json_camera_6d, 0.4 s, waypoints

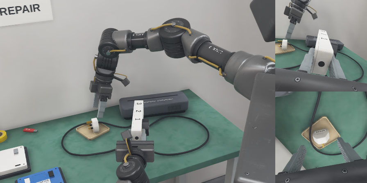R -153 70 1264, -22 90 38, 32 43 -85, 74. L -3 135 1051, 5 -44 90, 100 -1 -6, 32. Camera 735, -3 -89 -46
{"right": {"position": [-0.153, 0.070, 1.264], "rotation": [0.923, 0.063, 0.378, 0.317, 0.431, -0.845], "gripper": 0.074}, "left": {"position": [-0.003, 0.135, 1.051], "rotation": [-0.033, -0.897, -0.441, 0.998, -0.009, -0.056], "gripper": 0.032}}

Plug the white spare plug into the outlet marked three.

{"right": {"position": [-0.166, 0.124, 1.286], "rotation": [0.924, 0.064, 0.378, 0.316, 0.431, -0.845], "gripper": 0.062}, "left": {"position": [-0.003, 0.134, 1.050], "rotation": [-0.031, -0.894, -0.446, 0.998, -0.007, -0.055], "gripper": 0.000}}
